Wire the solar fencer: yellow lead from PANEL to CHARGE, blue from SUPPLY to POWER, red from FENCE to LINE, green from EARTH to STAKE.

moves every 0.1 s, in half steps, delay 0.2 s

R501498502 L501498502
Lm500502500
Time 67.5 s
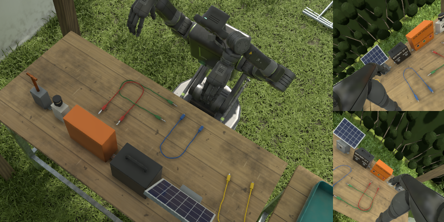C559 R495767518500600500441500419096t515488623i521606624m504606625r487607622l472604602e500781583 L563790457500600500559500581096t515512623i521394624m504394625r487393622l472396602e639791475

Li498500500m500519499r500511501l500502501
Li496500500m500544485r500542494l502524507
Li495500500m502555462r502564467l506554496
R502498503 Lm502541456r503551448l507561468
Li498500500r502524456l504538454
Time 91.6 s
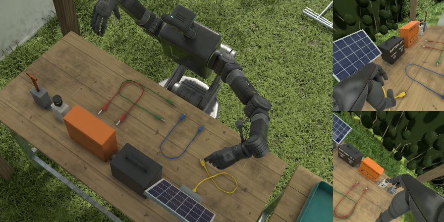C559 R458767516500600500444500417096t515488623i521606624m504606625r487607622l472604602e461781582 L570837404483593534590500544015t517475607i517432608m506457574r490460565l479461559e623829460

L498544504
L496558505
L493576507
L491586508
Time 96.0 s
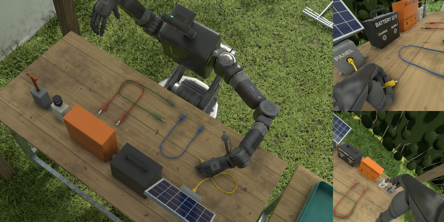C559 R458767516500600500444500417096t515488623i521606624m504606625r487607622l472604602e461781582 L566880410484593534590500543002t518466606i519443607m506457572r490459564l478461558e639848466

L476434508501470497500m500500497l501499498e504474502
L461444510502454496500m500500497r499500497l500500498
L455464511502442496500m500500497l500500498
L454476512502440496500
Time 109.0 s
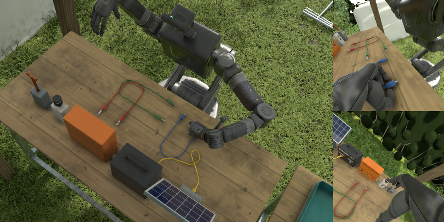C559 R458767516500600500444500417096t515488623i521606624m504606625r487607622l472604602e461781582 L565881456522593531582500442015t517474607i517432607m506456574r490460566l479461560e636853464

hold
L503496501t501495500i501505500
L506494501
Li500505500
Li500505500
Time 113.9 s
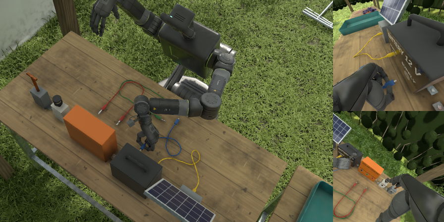C559 R458767517500600500444500417096t515488623i521606624m504606625r487607622l472604602e461781582 L495869426466591478419483556002t518465606i518443608m507455563r490457556l478459551e568829461

L499498498
hold
hold
hold
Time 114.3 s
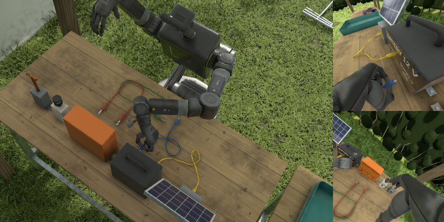C559 R458767517500600500444500417096t515488623i521606624m504606625r487607622l472604602e461781582 L495869425466591478419483556001t518465606i518443608m507455563r490457556l478459551e568829461

hold
L503498501
L506498501
hold
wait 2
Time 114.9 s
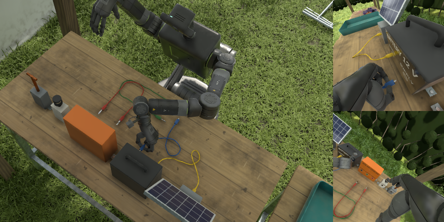C559 R458767517500600500444500417096t515488623i521606624m504606625r487607622l472604602e461781582 L495869425466591478419483556001t518465606i518443608m507455563r490457556l478459551e568829461

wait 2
L497496492503502498500
L493494485509506495500
L489494483510508494500
L491496485510506494500
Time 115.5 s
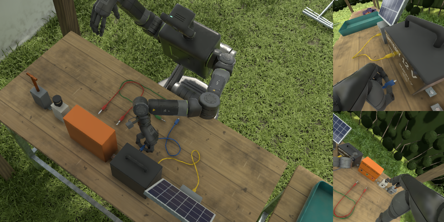C559 R458767517500600500444500417096t515488623i521606624m504606625r487607622l472604602e461781582 L495869424467592480419483557001t518465606i518443608m507455563r490457556l478459551e568829461

L494496487509504495500
L495496489505504497500
L496496490
L495496491
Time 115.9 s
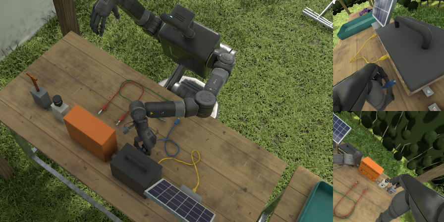C559 R458767517500600500444500417096t515488623i521606624m504606625r487607622l472604602e461781582 L493868421470595488421483559001t518465606i518443608m507455563r490457556l478459551e562829463

L495496491
L493498493
L492498491
L492496491
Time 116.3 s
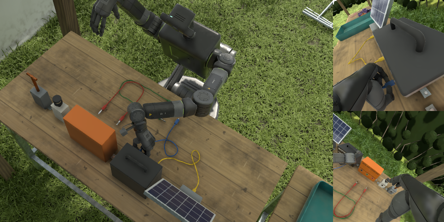C559 R458767517500600500444500417096t515488623i521606624m504606625r487607622l472604602e461781582 L491868419470595489422483559001t518465606i518443608m507455563r490457556l478459551e560829465

L491496489
L490498487
L488498488t503478485i506524480
L488498488
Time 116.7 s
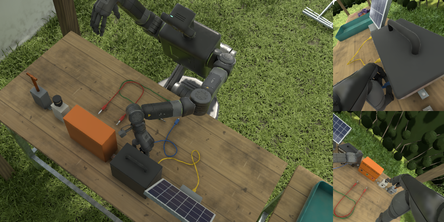C559 R458767517500600500444500417096t515488623i521606624m504606625r487607622l472604602e461781582 L490868418470595488421483559001t517465606i518443608m507455563r490457556l478459551e558829466

Lt505477484i506524481
hold
hold
L497496495
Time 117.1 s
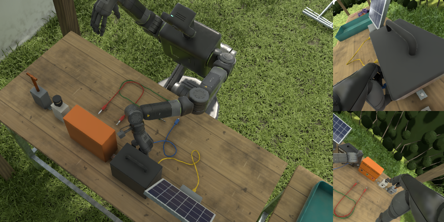C559 R458767517500600500444500417096t515488623i521606624m504606625r487607622l472604602e461781582 L490868417470595488421483559001t515465606i518442609m507455563r490457556l478459551e555830467

L502496499
L506496501
L508496505
hold
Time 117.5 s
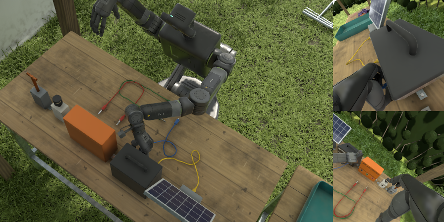C559 R458767517500600500444500417096t515488623i521606624m504606625r487607622l472604602e461781582 L490868417470595488421483559001t516465606i518442609m507455563r490457556l478459551e556830466

L504496502502500499500t503482489i504519487
Lt500493497i501507497
Lt499500500i499500500
L501498502t500501500i500499500
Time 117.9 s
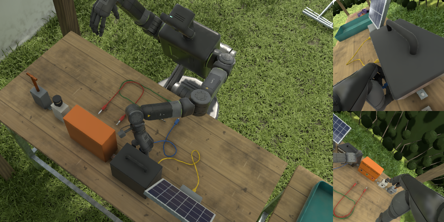C559 R457767517500600500444500417096t515488623i521606624m504606625r487607622l472604602e461781582 L490868417470595489421483559002t517465606i518442609m507455563r490457556l478459551e558830465

Lt500502499i500499499
L503500501t500503500i500498499
Lt500506501i499494499m500500502r500501501l500501501
Lt500510500i499490499m500501506r500501502l501502503
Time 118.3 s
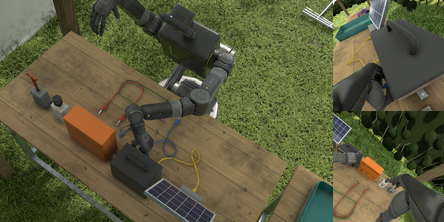C559 R458767517500600500444500417096t515488623i521606624m504606625r487607622l472604602e461781582 L490868417471595489421483559005t517468606i518440609m507455563r490457556l478459551e557830466

Lt500508500i499493499r500502506l500502505
Lt500502500m500500506r500501504l500501503
L505492504m500500506r500503504l500500502
L510480508r500502503l501500502
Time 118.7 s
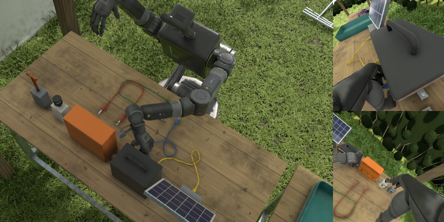C559 R458767517500600500444500417096t515488623i521606624m504606625r487607622l472604602e461781582 L490868417471595489421483559018t517477606i517431608m507456569r490459561l478461555e558830466

L517464513500502500500r500501503
L527448521500508500500m500500501e534468493
L533444527497522499500r500499502l500500502
L533450531497540499500
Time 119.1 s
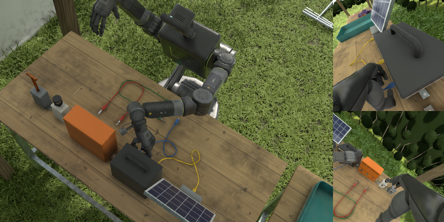C559 R458767517500600500444500417096t515488623i521606624m504606625r487607622l472604602e461781582 L492864419470595489422483560016t517475607i517431607m507456573r490461564l479461557e559828465

L532464532497554499500l500500502
L528476530497560499500r500500501
L522482529496562500500
L520486528496562500500e572500486
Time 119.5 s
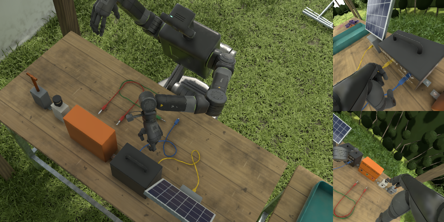C559 R458767517500600500444500417096t515488623i521606624m504606625r487607622l472604602e461781582 L498855425469595496443485581016t517475607i517431607m507456574r490460565l479461559e573822461

L520486528497562502500
L521486527497560502500
L519486526497560502500
L519488526497560502500
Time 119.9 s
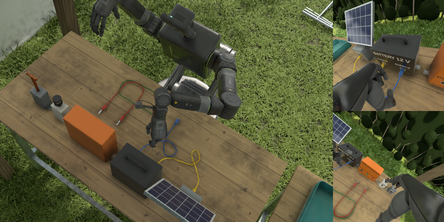C559 R458767517500600500444500417096t515488623i521606624m504606625r487607622l472604602e461781582 L502852431469595507483488598016t517475607i517431607m507456574r490460566l479461559e588823458

L520490525499562503500
L520492525499562503500e553518498
L520494525498562504500e547518499
L522494524498560504500
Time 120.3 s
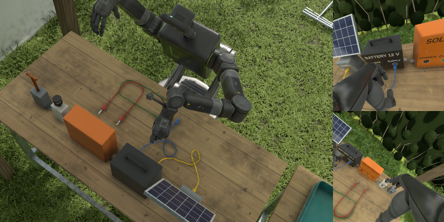C559 R458767517500600500444500417096t515488623i521606624m504606625r487607622l472604602e461781582 L506851437473595518525489596016t517475607i517431607m507456574r490460566l479461559e600827457

L522496524498560504500
L522498524498560504500
L522500524500562504500
L524502523500562504500
